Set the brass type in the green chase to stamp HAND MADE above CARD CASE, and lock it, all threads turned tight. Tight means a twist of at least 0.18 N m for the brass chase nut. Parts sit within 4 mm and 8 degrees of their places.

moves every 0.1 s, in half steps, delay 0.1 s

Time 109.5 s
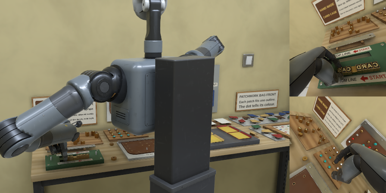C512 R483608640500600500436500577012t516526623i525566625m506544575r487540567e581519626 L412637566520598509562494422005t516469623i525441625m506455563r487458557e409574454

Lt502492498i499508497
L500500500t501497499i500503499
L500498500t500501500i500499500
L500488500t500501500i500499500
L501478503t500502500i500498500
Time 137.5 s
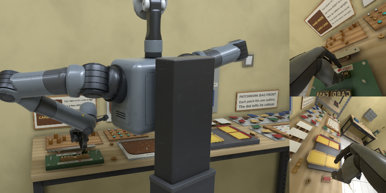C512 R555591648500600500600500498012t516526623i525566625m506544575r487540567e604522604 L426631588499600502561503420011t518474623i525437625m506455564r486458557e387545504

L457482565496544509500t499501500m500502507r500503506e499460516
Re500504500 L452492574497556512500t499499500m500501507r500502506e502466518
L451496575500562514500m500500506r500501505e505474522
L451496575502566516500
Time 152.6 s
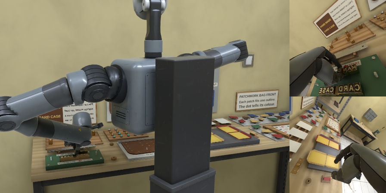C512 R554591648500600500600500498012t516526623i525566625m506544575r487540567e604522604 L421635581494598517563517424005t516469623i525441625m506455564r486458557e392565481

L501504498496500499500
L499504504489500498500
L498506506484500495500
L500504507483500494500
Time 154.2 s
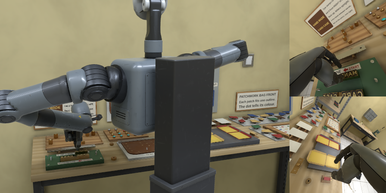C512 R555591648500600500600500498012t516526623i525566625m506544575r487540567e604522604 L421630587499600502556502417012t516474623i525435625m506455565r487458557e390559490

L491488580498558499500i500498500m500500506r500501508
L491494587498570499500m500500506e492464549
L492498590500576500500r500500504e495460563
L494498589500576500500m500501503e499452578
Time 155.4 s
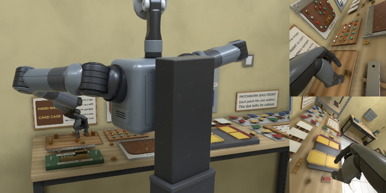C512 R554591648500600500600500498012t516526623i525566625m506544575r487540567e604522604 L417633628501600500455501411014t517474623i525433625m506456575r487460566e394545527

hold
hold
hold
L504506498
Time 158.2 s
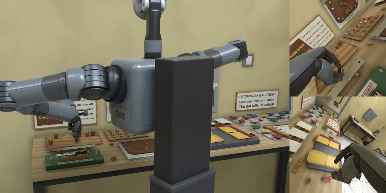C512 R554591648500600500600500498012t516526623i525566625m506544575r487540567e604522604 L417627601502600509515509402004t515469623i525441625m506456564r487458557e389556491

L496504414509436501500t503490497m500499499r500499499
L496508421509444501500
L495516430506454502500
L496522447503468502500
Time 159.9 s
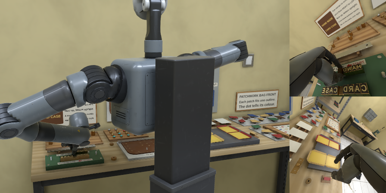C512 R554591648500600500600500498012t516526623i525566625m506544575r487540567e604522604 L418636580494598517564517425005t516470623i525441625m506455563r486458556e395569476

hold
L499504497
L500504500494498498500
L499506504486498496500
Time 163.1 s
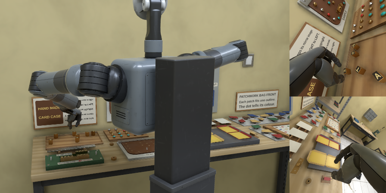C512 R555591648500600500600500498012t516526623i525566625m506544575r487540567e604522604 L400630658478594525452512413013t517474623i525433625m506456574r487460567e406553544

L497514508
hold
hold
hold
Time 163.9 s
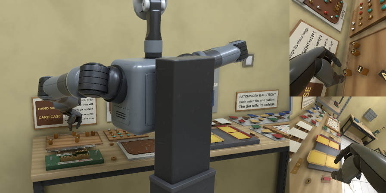C512 R554591648500600500600500498012t516526623i525566625m506544575r487540567e604522604 L400634660478594526450512414013t517474623i525433625m506456574r487460567e409557546

L503524499
L501518498t500498500i500504499
L500510500t500496500i499506499
L500504500t500496500
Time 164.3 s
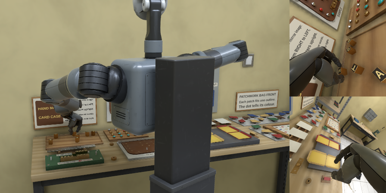C512 R554591648500600500600500498012t516526623i525566625m506544575r487540567e604522604 L400639659477594526450511414011t517473623i525435625m506456574r487460567e411560547

L500502500t500496500i500504500
Lt500496500i500503500
Lt500499500i500501500
L500500500t501496498i500504498m500500499r500500499
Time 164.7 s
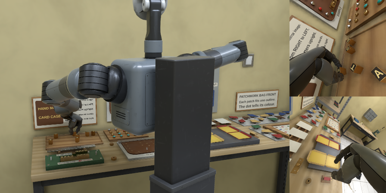C512 R555591648500600500600500498012t516526623i525566625m506544575r487540567e604522604 L401639660477594526450512414006t516470624i525439625m506456574r487460567e411560547

Lt501492497i499508497m500500497r500500497
L500498500t501491497i499508497
L500488500m500500497r500500497
L500476500t502492498m500500497r500500497
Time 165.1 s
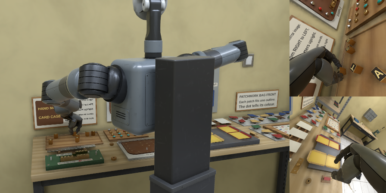C512 R554591648500600500600500498012t516526623i525566625m506544575r487540567e604522604 L401639660477594526450511414004t516469623i525440624m506456572r487460564e410560547

L502458494500502500500i499508497m500500497r500500497
L502444482499508502500m500500497r500500497e465456477
L505448456499524502500e453462455
L511462428499540502500m500500497r500499497
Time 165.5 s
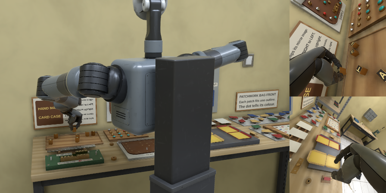C512 R555591648500600500600500498012t516526623i525566625m506544575r487540567e604522604 L401630657477594527446511417004t516469623i525440624m506456568r487460560e403552541

L514480409496554502500
L515490400495566504500m500500497
L516496398498574503500m500499498r500499499
L516500403499576504500e482516457
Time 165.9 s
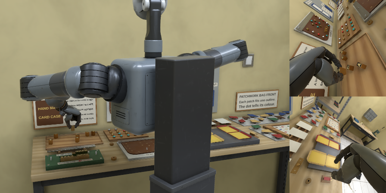C512 R554591648500600500600500498012t516526623i525566625m506544575r487540567e604522604 L404626638487594532417507445004t516469623i525440624m506456565r487459558e395555526

L515502407499578504500e490506472
L514500409498578503500
L512502408499576504500
L514502409499576504500
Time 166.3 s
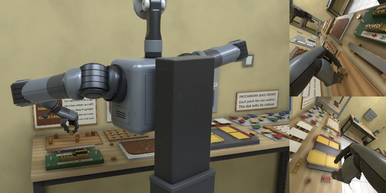C512 R554591648500600500600500498012t516526623i525566625m506544575r487540567e604522604 L407626618503593536400504498005t516469623i525440624m506455564r487458557e393556520

L513502406499576504500e493492486
L515502404499576504500e491488480
L515502404502570504500e489490469
L513504411502562501500e490492467
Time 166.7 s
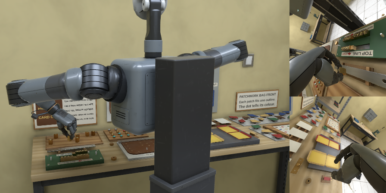C512 R554591648500600500600500498012t516526623i525566625m506544575r487540567e604522604 L411626598518593532414499551005t516469623i525440624m506455564r487458557e390554514

L510510418500550500500
L510514430500540500500
L508518451500528500500
L504520469500518500500
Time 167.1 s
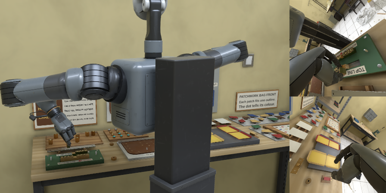C512 R554591648500600500600500498012t516526623i525566625m506544575r487540567e604523604 L413628582527593526436497577005t516469623i525440624m506455564r487458557e389554508

L504520483
L502518494
hold
L500504500
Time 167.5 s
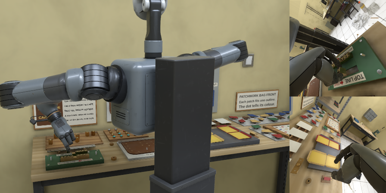C512 R554591648500600500600500498012t516526623i525566625m506544575r487540567e604523604 L414632579529593524440498580005t516469623i525440624m506455564r487458557e389555507

hold
hold
L506506502
L511512505497498501500
L509512504
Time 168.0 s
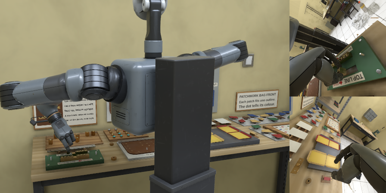C512 R554591648500600500600500498012t516526623i525566625m506544575r487540567e604523604 L415633579528593524440498580005t516469623i525440624m506455564r487458557e389556508

L505506503
L504504501
L503504499
L501506498
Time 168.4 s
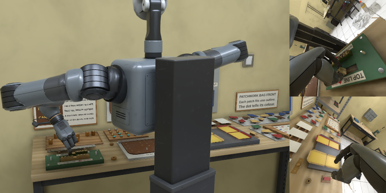C512 R554591648500600500600500498012t516526623i525566625m506544575r487540567e604523604 L416634580528593523439498579005t516469623i525440624m506455564r487458557e390557509

L501506498
L501504498
L501502498
L500504500495500497500
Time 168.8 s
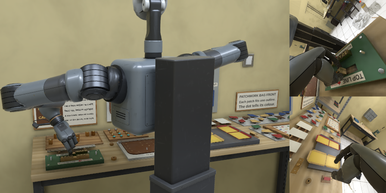C512 R554591648500600500600500498012t516526623i525566625m506544575r487540567e604523604 L416636579528593523439498579005t516469623i525440624m506455564r487458557e390557509

L498506503487500494500
L498506506483500494500
L500506507482500495500e512504541
L501504506486500496500
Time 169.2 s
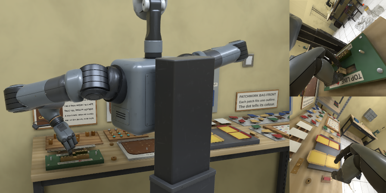C512 R554591648500600500600500498012t516526623i525566625m506544575r487540567e604522604 L416637580532594515439508579005t516469623i525440624m506455564r487458557e392559515

L502500504492500497500
hold
L503500499t502494499i500506498r500499499
Lt501498500i500502500r500499500
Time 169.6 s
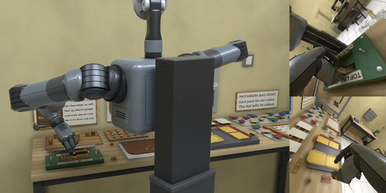C512 R554591648500600500600500498012t516526623i525566625m506544575r487540567e604522604 L416637580533594510440513579005t517469623i525440624m506455564r487458557e393560518

L500496500t499500500i500499500r500501500
L500486500t500501500i500499500r500501501
L501476503t500502500i500498500
L498468513499490502500
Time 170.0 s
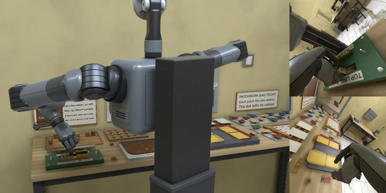C512 R554591648500600500600500498012t516526623i525566625m506544575r487540567e604522604 L416635580533594510440513579008t516471623i525438624m506455564r487458557e392559517

L497464527498478503500i500498500m500500501r500500501
L494472542497460505500t500502500i500497500m500501505r500501504
L495484552497446505500m500500506r500501505
L494492556496436507500t500502500i500497500m500500506r500501506e497492498
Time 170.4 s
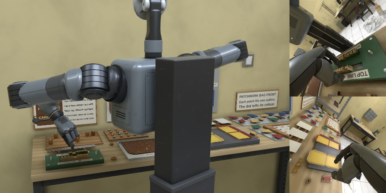C512 R555591648500600500600500498012t516526623i525566625m506544575r487540567e604522604 L416629588528595514424513563010t516472623i525435624m506456567r487459560e392557517

L493494558495428508500m500500505r500500505e494488494
L494496556493426507500m500501505e494490487
L495498552492426505500i500500501r500500502e494492484
L493500551492426505500e494490484
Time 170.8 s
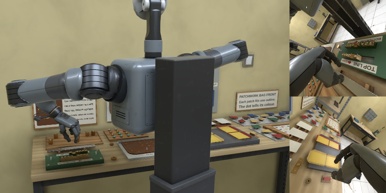C512 R554591648500600500600500498012t516526623i525566625m506544575r487540567e604522604 L414628600513597519402510516013t516474623i525433624m506456574r487459566e391555516

L493500551491426503500e495488490
L495500552492426502500e495484492
L493500551492424502500e496478499
L493498551491426499500e498476503
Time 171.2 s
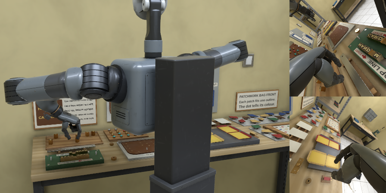C512 R554591648500600500600500498012t516526623i525566625m506544575r487540567e604522604 L412629611501599515408507461012t516474623i525433625m506456575r487460566e390551515

L492498552492426497500e500470514
L492502552493426496500e503466528
L491502554493428496500
L493502555494434494500
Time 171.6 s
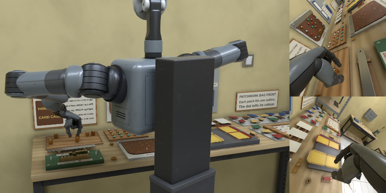C512 R554591648500600500600500498012t516526623i525566625m506544575r487540567e604523603 L410629622497600507442504419012t516474623i525434625m506456575r487460566e391544520

L492504557494438494500
L492510549496448495500
L493512541499460497500
L495518526499474497500
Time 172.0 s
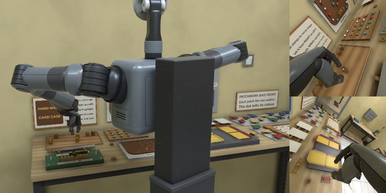C512 R555591648500600500600500498012t516526623i525566625m506544575r487540567e604523603 L408630633500600501480501402012t516474623i525434625m506456575r487460566e394545528

L497518515500488500500
L498512506
hold
hold
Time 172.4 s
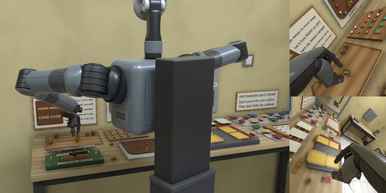C512 R554591648500600500600500498012t516526623i525566625m506544575r487540567e604523603 L408633636500600501489501401012t516474623i525434625m506456575r487460566e395548530

L499500497500498500500
hold
L500500500500500500500
hold
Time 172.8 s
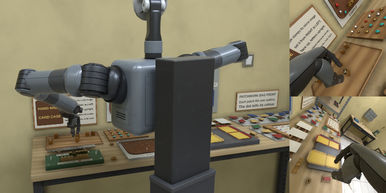C512 R554591648500600500600500498012t516526623i525566625m506544575r487540567e604523603 L408633635500600501489501401012t516474623i525434625m506456575r487460566e395548529

hold
L504504501
L508512498
L509520497
L508524498502500501500
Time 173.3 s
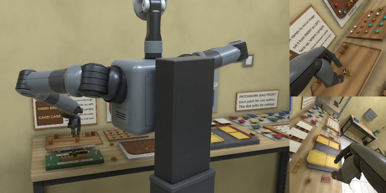C512 R554591648500600500600500498012t516526623i525566625m506544575r487540567e604523603 L409635635500600501489501401012t516474623i525434625m506456575r487460566e395550530

L506524499
L503518499t501498501i500504500
L500510500t500496501i499506500
L500506500t500496500i499507499
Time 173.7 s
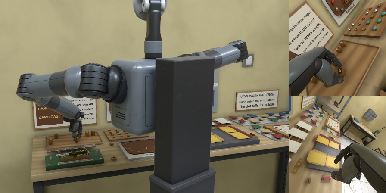C512 R554591648500600500600500498012t516526623i525566625m506544575r487540567e604523603 L410639635499600502489502401011t517473624i525436625m506456575r487460566e396553530

Lt500494500i499507500
Lt501498499i500502499
Lt501495498i500505498m500500499
Lt501491497i499508496m500500497r500500497
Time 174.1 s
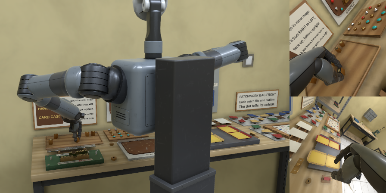C512 R555591648500600500600500498012t516526623i525566625m506544575r487540567e604523603 L410640635499600502489502401006t516470624i525440625m506456575r487460566e396553530

Lt501489497i499511496
L500496500m500500497r500500497
L500488500m500500497r500500497
L500476500i499509497m500500497r500500497
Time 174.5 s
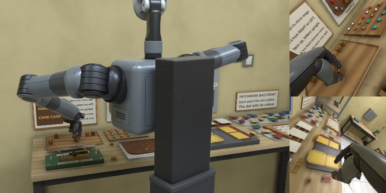C512 R554591648500600500600500498012t516526623i525566625m506544575r487540567e604523603 L410639635499600502489502401004t515469623i525441624m506456571r487460563e396552530

L500458493500498500500t503490498m500500497r500500497
L501444479500494500500
L499448450503484499500m500500497r500499497
L499464418505474496500
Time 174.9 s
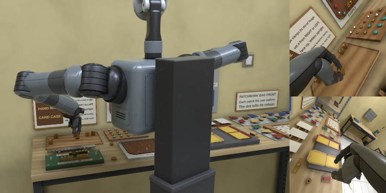C512 R555591648500600500600500498012t516526623i525566625m506544575r487540567e604523603 L410630632499600502493502400004t516469623i525441625m506456568r487460560e392548522

L498482396508464495500m500500497r500499498
L499494387509456497500
L500500386508452498500m500499498r500499499e495526387
L501502388508452498500e503516397
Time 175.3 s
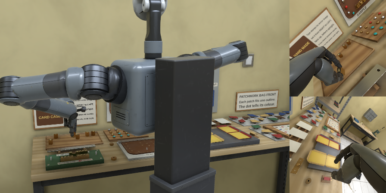C512 R554591648500600500600500498012t516526623i525566625m506544575r487540567e604523604 L409626610500600508521508403004t516469623i525441625m506456564r487458557e388553497

L503504392510454499500e509512406
L504508395507456500500e511504414
L502512406507464500500
L501518422504474501500
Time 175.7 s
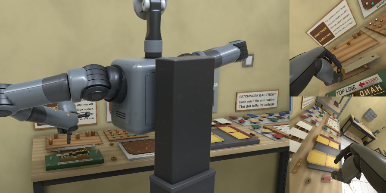C512 R554591648500600500600500498012t516526623i525566625m506544575r487540567e604522604 L410626588496599514552514415005t516469623i525441625m506455563r486458557e390554479

L500526445502482501500
L499528468500490500500
L500526486
L501520496
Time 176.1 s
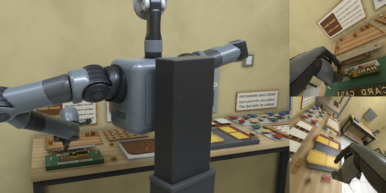C512 R554591648500600500600500498012t516526623i525566625m506544575r487540567e604522604 L410631578494599516561516422005t516469623i525441625m506455563r486458557e392556474

L501510498
hold
hold
L506504502500494500500
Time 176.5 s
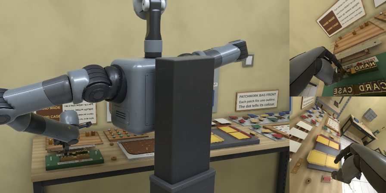C512 R554591648500600500600500498012t516526623i525566625m506544575r487540567e604522604 L410633577494599515561516422005t516469623i525441625m506455563r486458557e392557474

L511510502500490500500
L509510501
L504508501
L502506501
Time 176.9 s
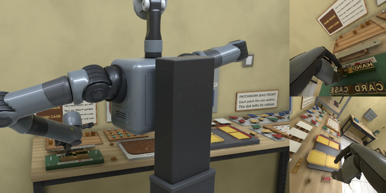C512 R554591648500600500600500498012t516526623i525566625m506544575r487540567e604522604 L411635578494599515564516425005t516469623i525441625m506455563r486458557e393560475

L501504498
L501504498
L502504497
L500504500494500498500
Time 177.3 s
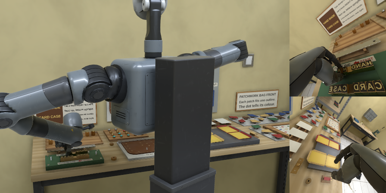C512 R554591648500600500600500498012t516526623i525566625m506544575r487540567e604522604 L412636578494599515564516425005t516469623i525441625m506455563r486458557e393561475

L498504503486500496500
L498506506483500494500
L500504507483500494500
L501502506486500496500e494496527
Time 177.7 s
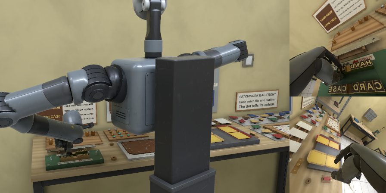C512 R554591648500600500600500498012t516526623i525566625m506544575r487540567e604522604 L412637578497600506564506424005t516469623i525440625m506455563r486458557e391560480

L502500504492500497500
hold
L502500501t502493498i499508497
Lt501498499i500503499
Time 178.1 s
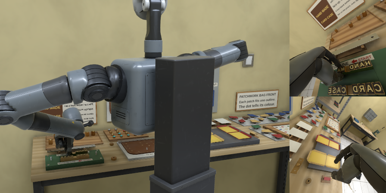C512 R554591648500600500600500498012t516526623i525566625m506544575r487540567e604522604 L412637579499600500565501424005t516469623i525440625m506455563r486458557e391560482

L500496500t500501500i500499500
L500488500t500501500i500499500
L501478503499500502500t500502500i500498500
L493466514499504502500t500502500i500498500
